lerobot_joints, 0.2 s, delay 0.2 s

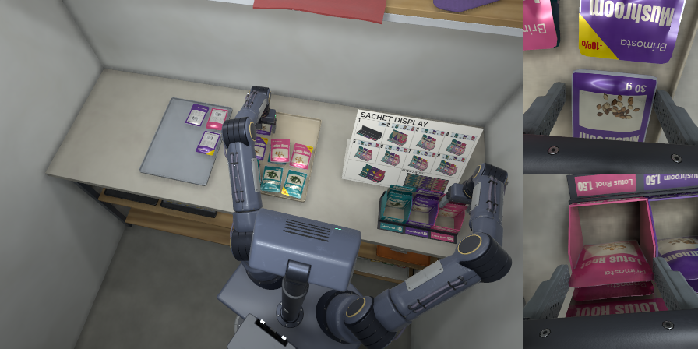R joints 9 46 9 65 -28 72 -16, 589 -285 118, -3 0 -100, -38 92 1, 80. L joints 30 50 -2 60 -18 61 1, 538 506 21, 0 0 -100, -42 91 0, 86. Torso joints 533. Base. Camera -139 -43 1305, 34 30 -89, 57 -82 -5
{"right_j1.pos": 9.2, "right_j2.pos": 45.6, "right_j3.pos": 8.7, "right_j4.pos": 64.7, "right_j5.pos": -27.5, "right_j6.pos": 72.5, "right_j7.pos": -16.4, "right_grip.pos": 72, "left_j1.pos": 29.7, "left_j2.pos": 49.7, "left_j3.pos": -1.8, "left_j4.pos": 59.7, "left_j5.pos": -18.1, "left_j6.pos": 61.0, "left_j7.pos": 1.2, "left_grip.pos": 78, "t1.pos": 533.0, "forward.pos": 0.0, "left.pos": 0.0, "turn_left.pos": 0.0}

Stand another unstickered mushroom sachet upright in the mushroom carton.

{"right_j1.pos": 8.8, "right_j2.pos": 45.5, "right_j3.pos": 8.3, "right_j4.pos": 65.5, "right_j5.pos": -28.0, "right_j6.pos": 71.6, "right_j7.pos": -15.6, "right_grip.pos": 70, "left_j1.pos": 29.8, "left_j2.pos": 50.1, "left_j3.pos": -1.8, "left_j4.pos": 59.5, "left_j5.pos": -18.1, "left_j6.pos": 60.9, "left_j7.pos": 1.2, "left_grip.pos": 67, "t1.pos": 532.9, "forward.pos": 0.0, "left.pos": 0.0, "turn_left.pos": 0.0}
